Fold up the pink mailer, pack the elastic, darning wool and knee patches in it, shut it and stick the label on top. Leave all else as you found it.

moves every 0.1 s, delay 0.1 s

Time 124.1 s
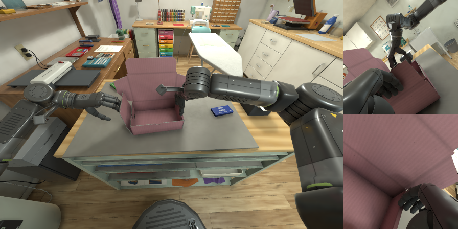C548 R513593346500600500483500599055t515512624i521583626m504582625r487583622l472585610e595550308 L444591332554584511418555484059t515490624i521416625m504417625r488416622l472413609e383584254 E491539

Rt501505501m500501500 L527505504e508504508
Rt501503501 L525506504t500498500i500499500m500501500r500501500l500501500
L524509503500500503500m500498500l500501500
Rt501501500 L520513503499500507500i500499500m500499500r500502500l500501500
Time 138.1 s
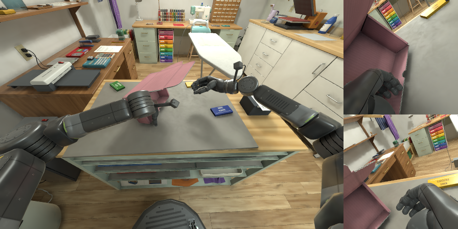C548 R531583371411544492492502600036t515521624i521572625m504572625r487574622l472575610e620567286 L484606341506600504511504401060t515491625i519414625m506416626r487415621l473413609e411572286 E491539

R478507509500513505500
R479505506500510504500 Li502503501
R481506506499509503500 Li501503501
R479508509499511503500
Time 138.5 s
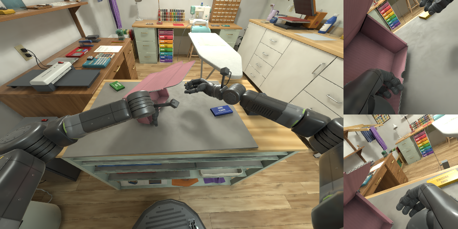C548 R522586375408538508510502600036t515521624i521572625m504572625r487574622l472575610e617565290 L485606341507600504511503401060t515491625i522415625m507416625r487415621l473413609e410573286 E491539

R471511514500514504500e468559507 Lm500501501
R462515518500515505500e455564510 Li500503500m500501500
R455519521500511504500e449551515 Li500504500m499501500
R455518521e452530517
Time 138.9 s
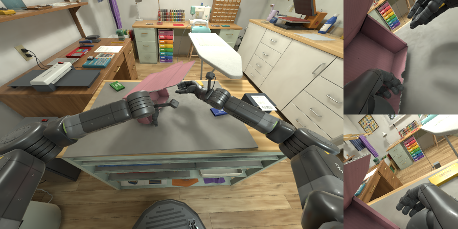C548 R510591381408533523525503597036t515521624i521572625m504572625r487574622l472575610e605583293 L485606341508600504510503401060t515491625i522415625m507416625r487415621l473413609e410573286 E491539

R464514516e463516514 Lm499501500
R474510511e473509509 Lm498500501
R480508508
R482507506
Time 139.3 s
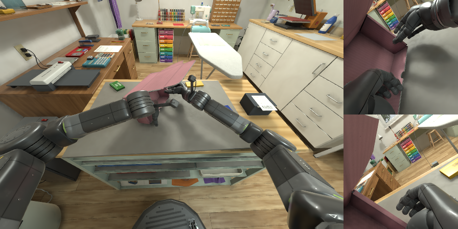C548 R496597387409531527529504596036t515521624i521572625m504572625r487574622l472575610e590591298 L485606341508600504510503401060t515491625i521415625m506416625r487415621l473413609e410573286 E491539

R489504504 Lm498501501
R495501501
hold
R499499499 Lm499501500
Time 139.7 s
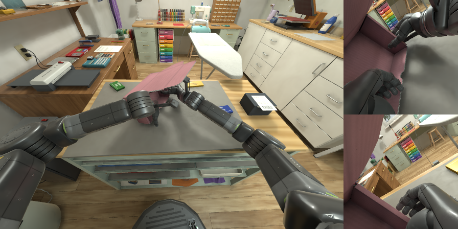C548 R492599389409531527529504595036t515521624i521572625m504572625r487574622l472575610e585593300 L485606341508600504510503401060t515491625i521416625m504416625r487415621l473413609e410573286 E491539

hold
Li500498500
hold
R498500500 Li499497500
hold
